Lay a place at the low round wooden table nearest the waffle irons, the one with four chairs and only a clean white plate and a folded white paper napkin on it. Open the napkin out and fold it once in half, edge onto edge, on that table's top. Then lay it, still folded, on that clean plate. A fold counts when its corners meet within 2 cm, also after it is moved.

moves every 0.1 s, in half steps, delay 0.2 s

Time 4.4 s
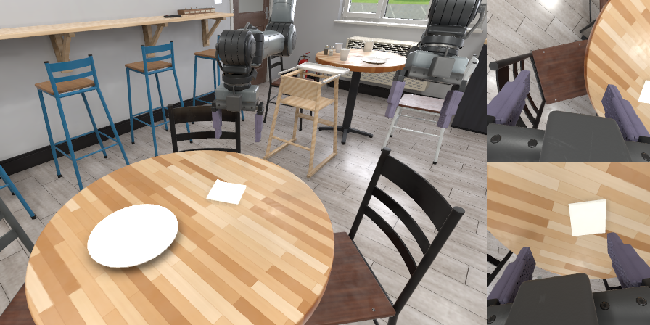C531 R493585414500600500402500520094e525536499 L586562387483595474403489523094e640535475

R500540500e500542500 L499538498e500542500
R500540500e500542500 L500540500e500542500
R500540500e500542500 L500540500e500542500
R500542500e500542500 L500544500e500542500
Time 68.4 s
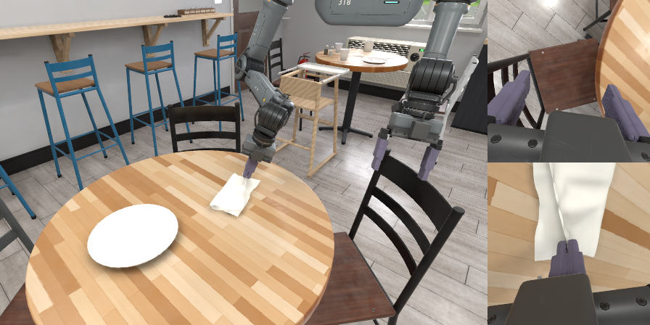C531 R500628441464593505408464513001e499563521 L586590387483595474403489523094e640566475

R505520502503510512500
R505514502
R503504501501502502500
hold
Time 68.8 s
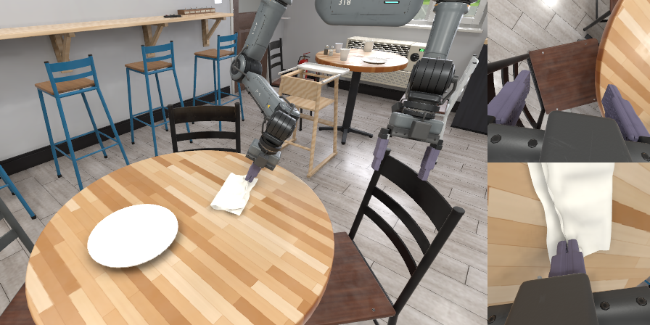C531 R501632442457590510412456520001e498562515 L586590387483595474403489523094e640566475

hold
hold
R500500500
R500500500500506500500
R502500499500518500500
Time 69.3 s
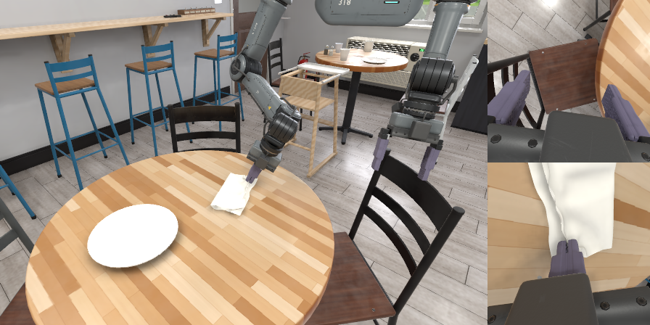C531 R501632442457590510412456520001e498562515 L586590387483595474403489523094e640566475

R504500499500530500500
R504500499500536500500
R503502501500536500500
R502500499500534500500
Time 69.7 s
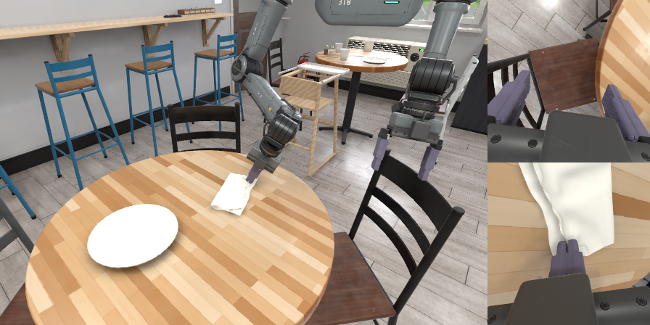C531 R501632442460590517417456534001e500562511 L586590387483595474403489523094e640566475

R504500499500528500500
R502500499500518500500
R500500500500510500500
hold
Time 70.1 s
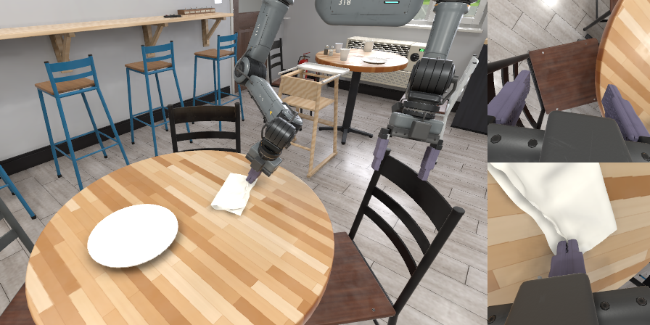C531 R502633442465590526427456552001e502562507 L586590387483595474403489523094e640566475

R500500500
hold
hold
R500500500500500500515
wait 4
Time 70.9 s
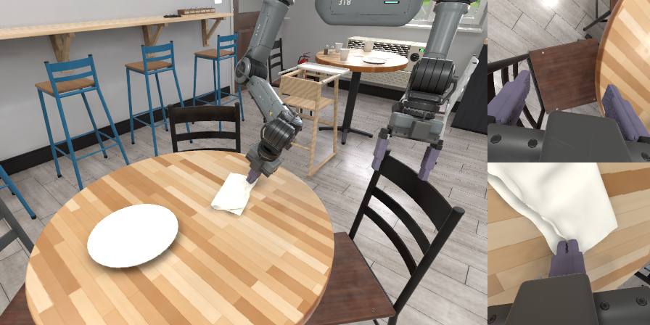C531 R502633442465590527428456554005e502562507 L586590387483595474403489523094e640566475

R501502502
R504500500499496496504
R507492497496490491500
R509484496491484484514
